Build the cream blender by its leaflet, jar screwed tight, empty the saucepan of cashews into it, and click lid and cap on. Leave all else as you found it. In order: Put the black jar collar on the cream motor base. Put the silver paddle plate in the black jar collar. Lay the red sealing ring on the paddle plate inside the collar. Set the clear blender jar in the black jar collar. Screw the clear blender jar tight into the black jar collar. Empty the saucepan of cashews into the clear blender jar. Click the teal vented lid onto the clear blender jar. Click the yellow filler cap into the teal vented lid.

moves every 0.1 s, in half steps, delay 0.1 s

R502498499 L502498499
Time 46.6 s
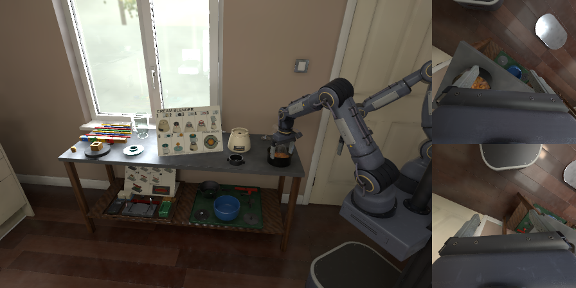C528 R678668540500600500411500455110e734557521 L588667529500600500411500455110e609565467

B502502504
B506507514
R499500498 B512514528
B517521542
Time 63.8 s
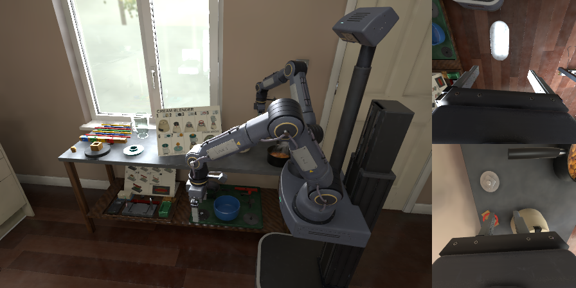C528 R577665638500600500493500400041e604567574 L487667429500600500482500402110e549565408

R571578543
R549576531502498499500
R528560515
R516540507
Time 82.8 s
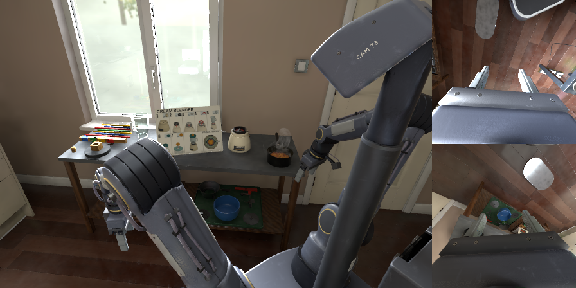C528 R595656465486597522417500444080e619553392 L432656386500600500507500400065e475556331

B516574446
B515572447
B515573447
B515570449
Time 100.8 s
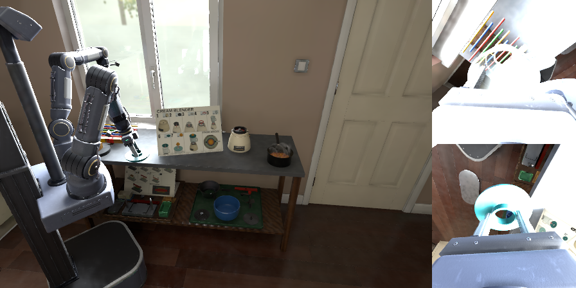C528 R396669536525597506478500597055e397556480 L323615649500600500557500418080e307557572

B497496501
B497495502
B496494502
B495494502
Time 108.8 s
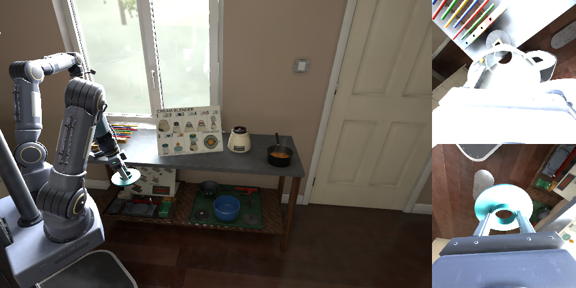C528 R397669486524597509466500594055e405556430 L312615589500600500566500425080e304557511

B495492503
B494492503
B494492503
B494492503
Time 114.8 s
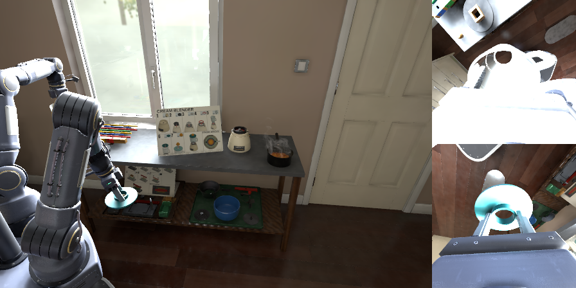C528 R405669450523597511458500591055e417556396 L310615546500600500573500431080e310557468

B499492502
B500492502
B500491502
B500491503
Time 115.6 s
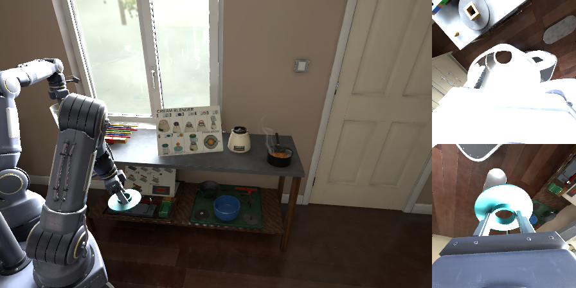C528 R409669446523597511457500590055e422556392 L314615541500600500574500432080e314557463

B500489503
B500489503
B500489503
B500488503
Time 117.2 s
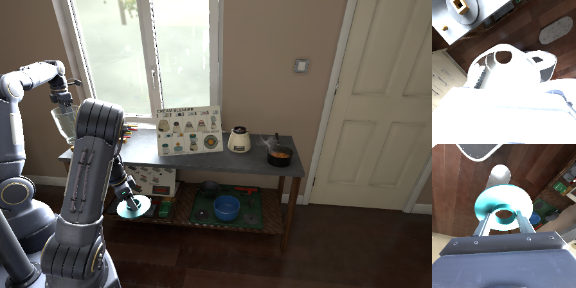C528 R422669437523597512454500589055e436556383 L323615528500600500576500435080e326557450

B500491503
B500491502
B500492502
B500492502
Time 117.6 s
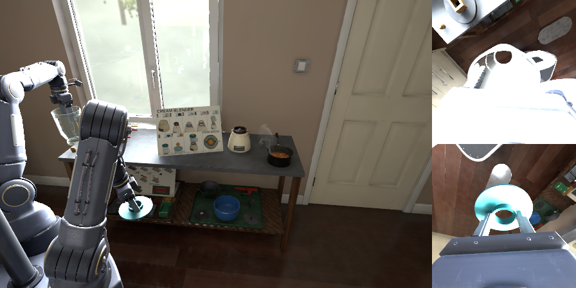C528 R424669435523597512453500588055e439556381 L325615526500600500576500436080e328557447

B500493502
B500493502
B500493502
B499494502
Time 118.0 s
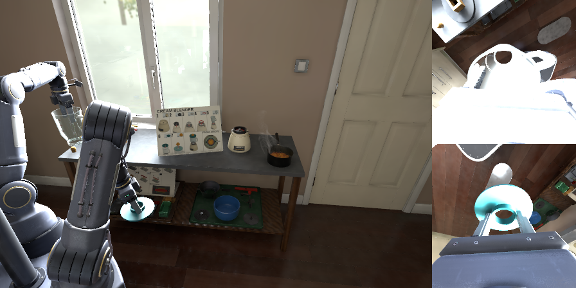C528 R426669434523597512452500588055e442556380 L326615524500600500577500436080e330557445

B499495501
B500496501
B500496501
B500497501
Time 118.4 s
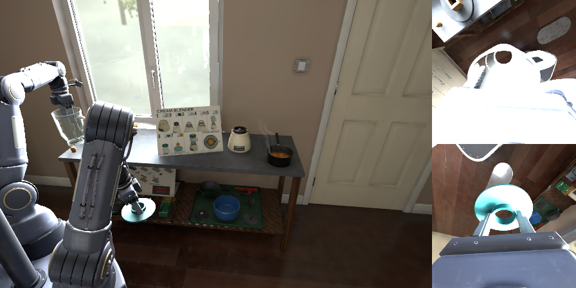C528 R428669433523597512452500588055e444556379 L327615522500600500577500436080e332557444

B500498501
hold
hold
B500499500
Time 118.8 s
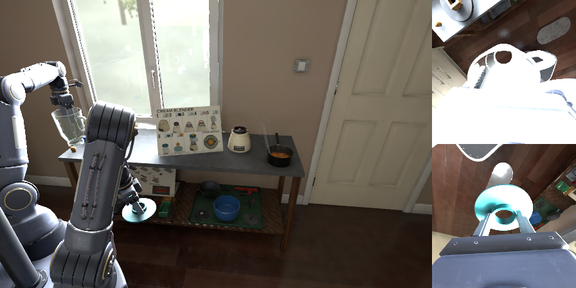C528 R428669433523597512452500588055e444556379 L328615522500600500577500436080e332557443

hold
B500498500
hold
B500497501
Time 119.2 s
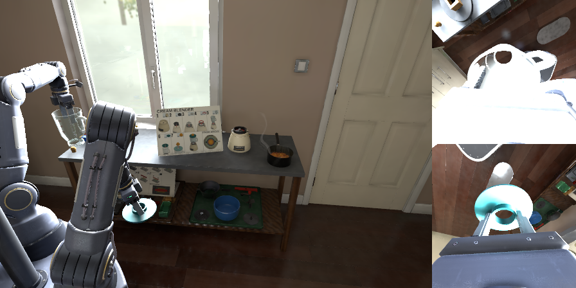C528 R429669432523597512452500588055e445556378 L328615521500600500577500436080e333557443

B500497501
B500496501
B500496501
B500494502
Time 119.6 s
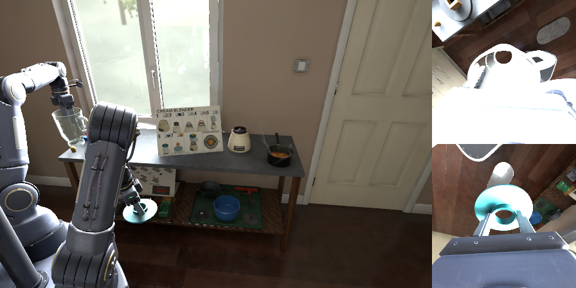C528 R429669432523597512452500588055e446556378 L329615520500600500577500437080e333557442

B500494502
B500493502
B499493502
B499492502
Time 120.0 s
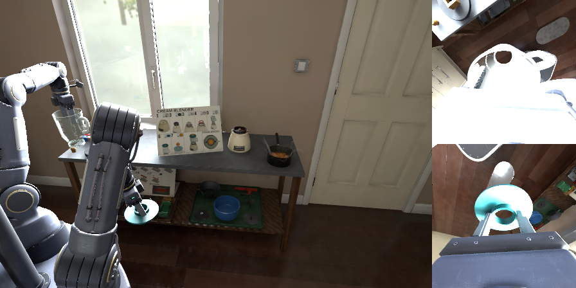C528 R431669430522597513451500587055e448556377 L330615519500600500578500437080e335557441

B500492502
B500492502
B500491502
B500490503
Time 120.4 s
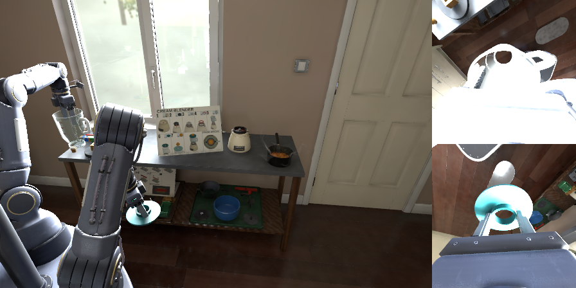C528 R433669429522597513451500587055e450556375 L332615517500600500578500438080e337557438

B500490503
B499490503
B499490503
B500489503
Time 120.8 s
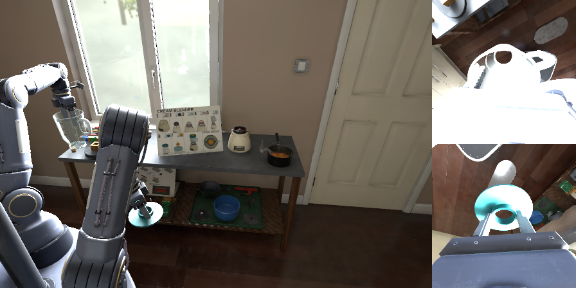C528 R436669427522597513450500587055e453556374 L334615514500600500579500438080e340557436

B500489503
B500488503
B500489503
B500488503
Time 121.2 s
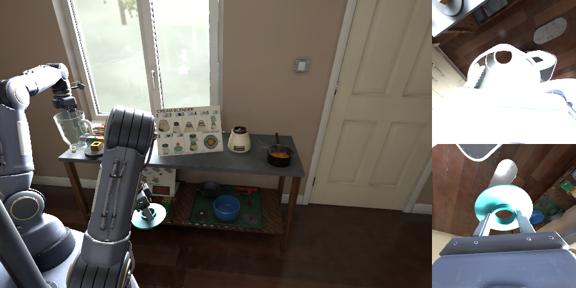C528 R440669425522597513449500586055e458556371 L337615510500600500579500439080e344557432

B499488503
B499488503
B500489503
B500489503
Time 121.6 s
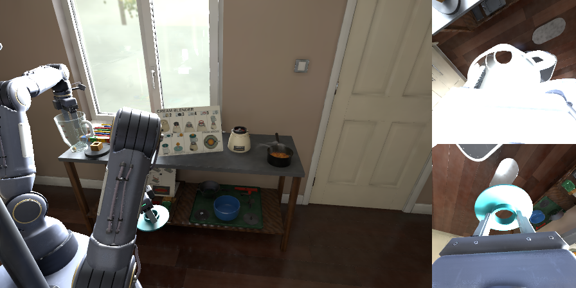C528 R443669422522597513448500586055e461556369 L339615507500600500580500440080e346557430

B500489503
B500489503
B500489503
B499489503
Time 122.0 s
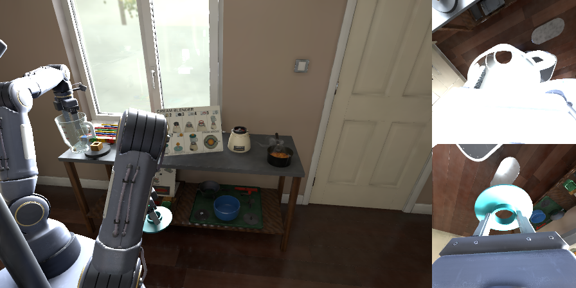C528 R446669421522597513448500585055e465556368 L341615505500600500580500440080e350557427

B499489503
B500489503
B500490503
B500491503
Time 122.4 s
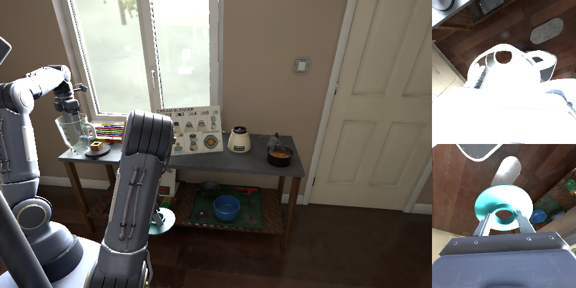C528 R449669418522597514447500585055e468556366 L344615502500600500581500441080e353557424

B500491503
B500491502
B500491502
B499492502
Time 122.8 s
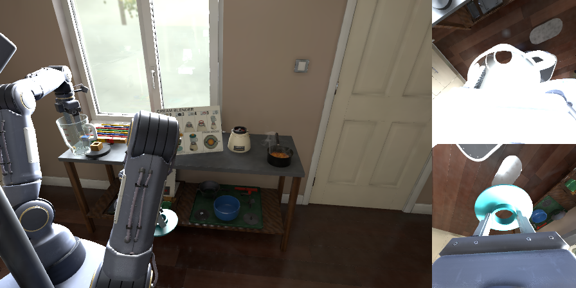C528 R452669417522597514446500584055e472556364 L346615499500600500581500442080e356557421

B500493502
B500494502
B500494502
B499495501
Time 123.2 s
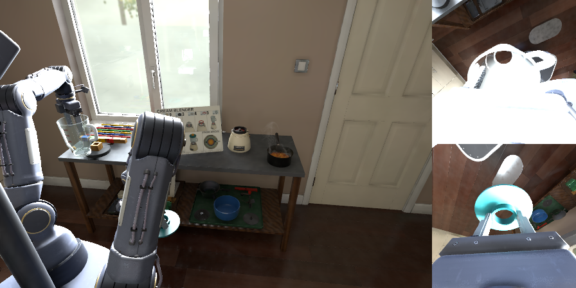C528 R454669416522597514446500584055e474556363 L348615498500600500582500442080e358557420

B500495501
B500496501
B500496501
hold
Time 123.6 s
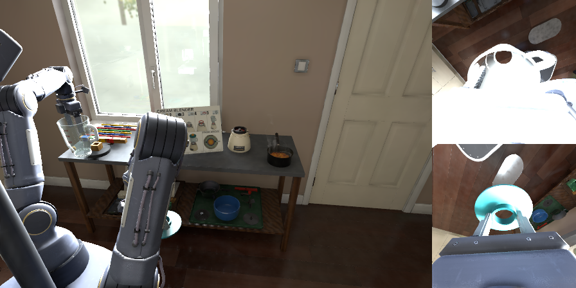C528 R455669415522597514445500584055e475556362 L349615496500600500582500442080e359557419

B500498501
hold
hold
B500493501
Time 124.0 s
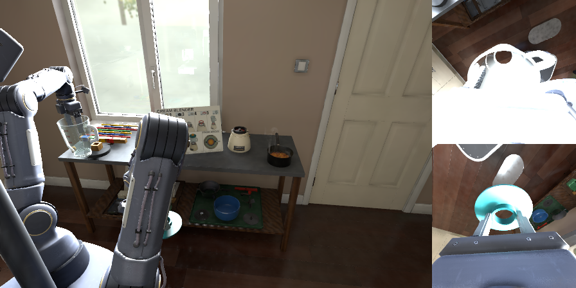C528 R456669415522597514445500584055e476556362 L349615496500600500582500442080e360557418

B500480505
B499463510
B499452513
B499450514
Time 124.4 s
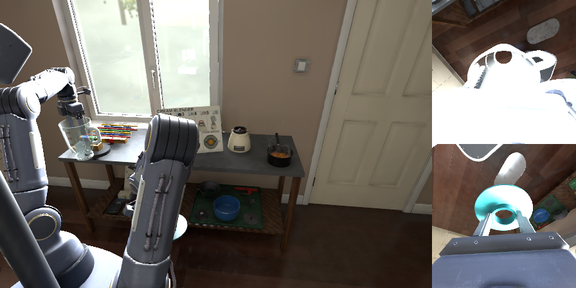C528 R465669409521597515443500582055e487556357 L357614488500600500583500444080e369557410

B499457512
B499471508
hold
hold
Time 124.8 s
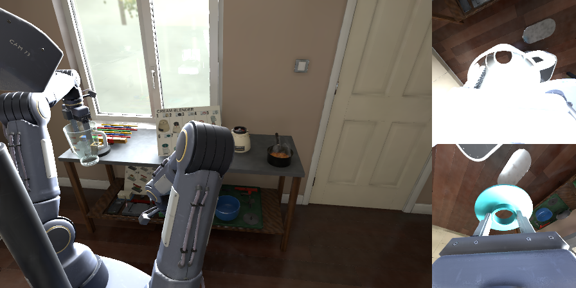C528 R475669404520597515441500581055e497556353 L365614480500600500584500446080e378557403

B501501500
B501499501
B501497500
B501496500
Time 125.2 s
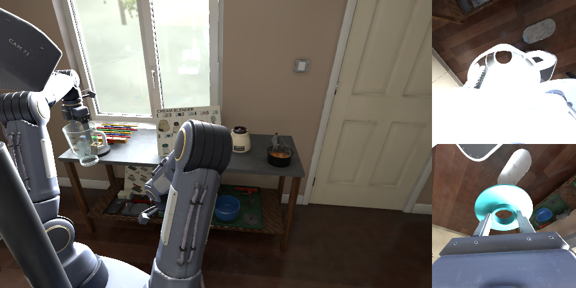C528 R475669404521597515441500581055e497556353 L364615480500600500585500447080e378557403

B501496500
B501496501
B502495501
B502494501
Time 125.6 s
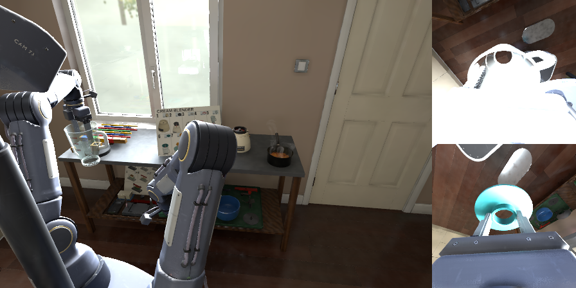C528 R476669404521597515441500581055e499556353 L365615480500600500585500447080e380557403

B502494501
B502493501
B503493501
B503492501
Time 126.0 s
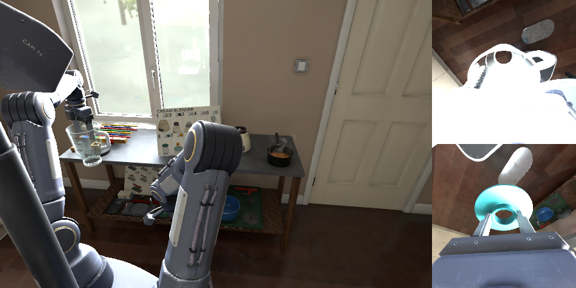C528 R479669404521597515441500581055e502556352 L368615479500600500585500447080e382557402

B503492501
B503491502
B503491502
B503491501
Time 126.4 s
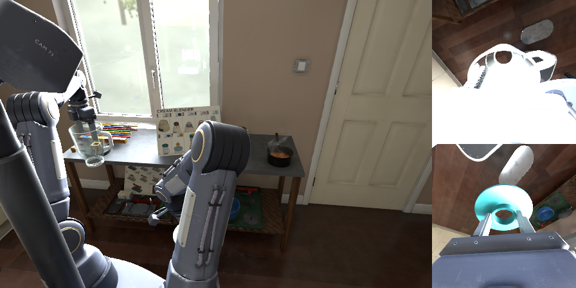C528 R482669404521597515441500580055e505556352 L371615478500600500585500447080e385557402

B503490501
B504489501
B504489502
B504490502
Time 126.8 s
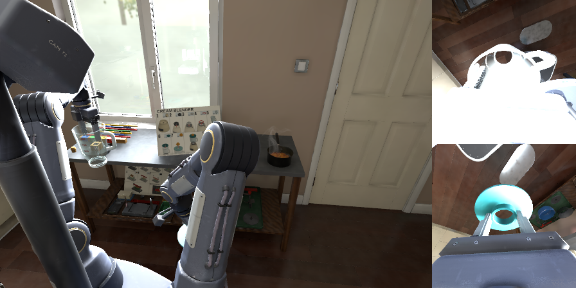C528 R487669403521597515440500580055e510556352 L375615478500600500585500448080e391557401

B503490502
B503489501
B504488501
B504489502
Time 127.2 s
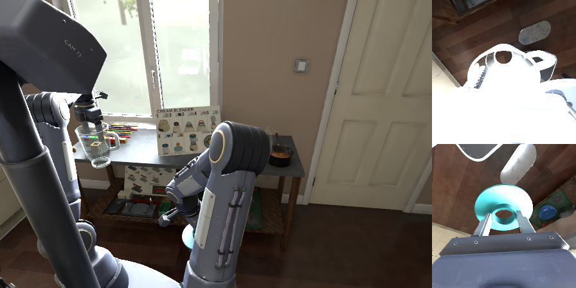C528 R490669403521597515440500580055e514556352 L378615477500600500585500448080e394557400

B504489502
B504489502
B504489502
B503489502
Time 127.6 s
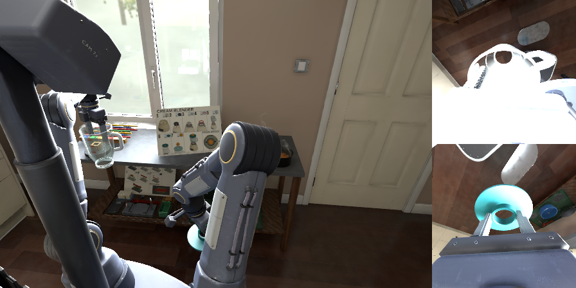C528 R495669402521597516440500580055e518556351 L382615476500600500586500448080e398557399

B503489501
B504490501
B504490501
B503490502
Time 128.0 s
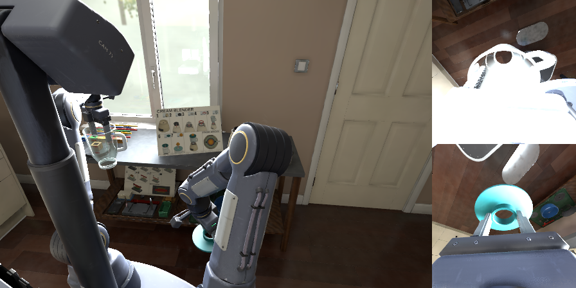C528 R499669402520597516439500579055e523556351 L387615475500600500586500449080e402557398

B503490502
B503491502
B503491501
B503492501
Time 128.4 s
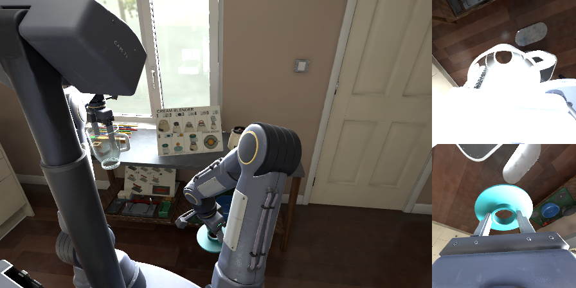C528 R503669402520597516439500579055e527556351 L390615474500600500586500449080e406557397

B503492501
B503493501
B502493501
B502494501
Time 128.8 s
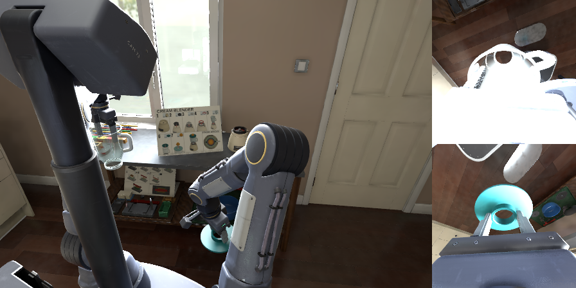C528 R506669401520597516439500579055e530556351 L393615474500600500586500449080e409557397

B502494501
B502495501
B501496501
B501496500
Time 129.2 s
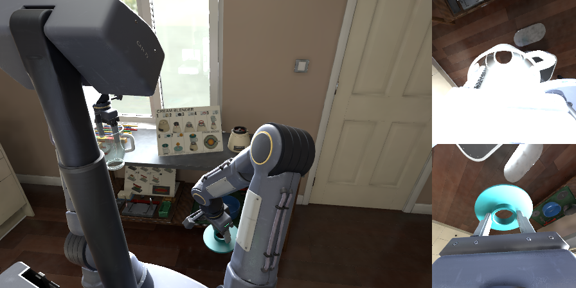C528 R508669401520597516438500579055e533556351 L395615473500600500586500450080e412557397

B501497500
B501497500
hold
hold
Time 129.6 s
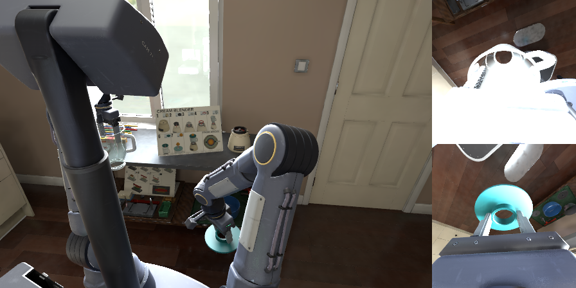C528 R510669401520597516438500579055e534556351 L396615473500600500586500450080e413557396

hold
B500499501
hold
B501498500
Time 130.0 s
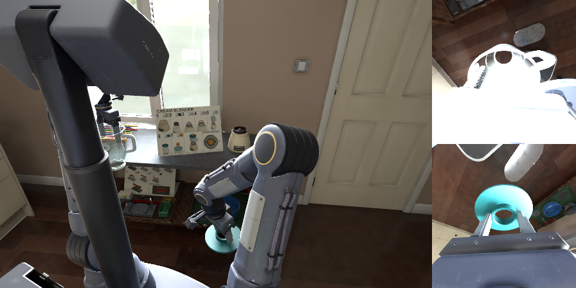C528 R510669401520597516438500579055e534556351 L396615473500600500586500450080e413557396

B501498500
B501497500
B501496501
B502496501
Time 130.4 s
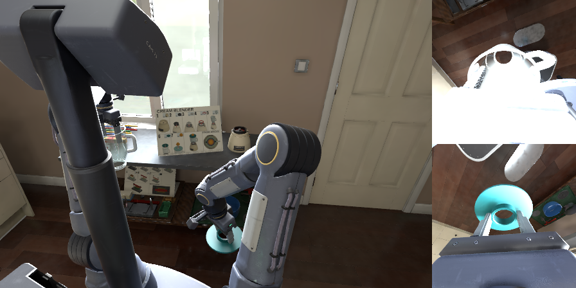C528 R511669401520597516438500579055e535556351 L397615473500600500586500450080e414557396

B502495501
B502495500
B502494501
B502493501
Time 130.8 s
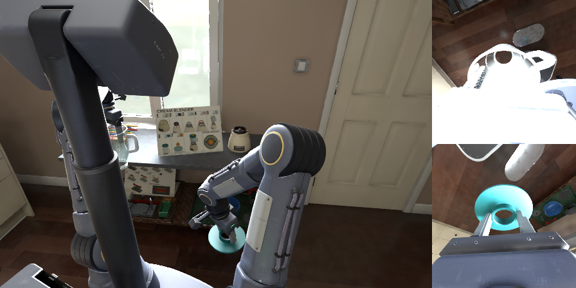C528 R513669401520597516438500579055e537556351 L399615472500600500587500450080e416557396

B502492501
B503492501
B503492501
B503492502
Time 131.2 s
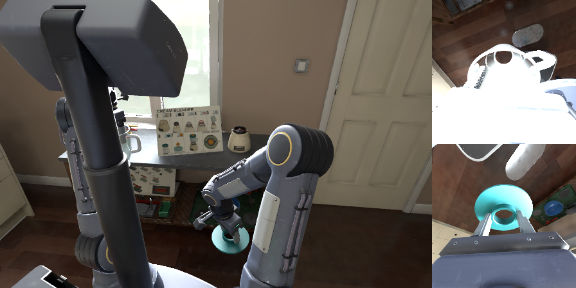C528 R516669401520597516438500578055e540556350 L402615472500600500587500450080e419557395

B503491502
B503491502
B503490501
B504490501
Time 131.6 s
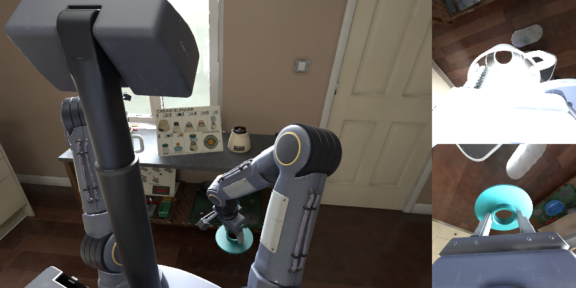C528 R519669401520597516437500578055e544556350 L405615471500600500587500451080e422557395

B504490501
B504490502
B503489502
B503489502
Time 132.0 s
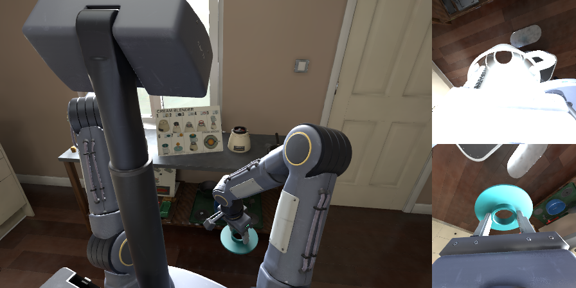C528 R523669401520597516437500578055e548556350 L409615470500600500587500451080e427557394

B504489501
B504489501
B504489502
B504489502
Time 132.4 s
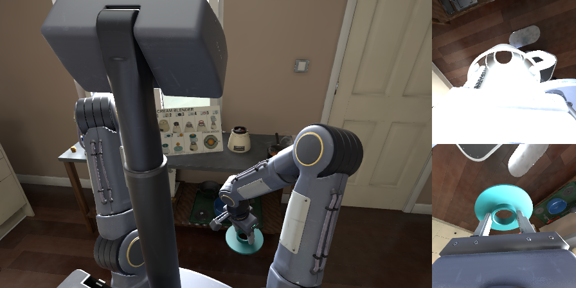C528 R528669400520597516437500578055e553556350 L413615470500600500587500451080e431557394

B504489502
B503489501
B503489502
B503489501
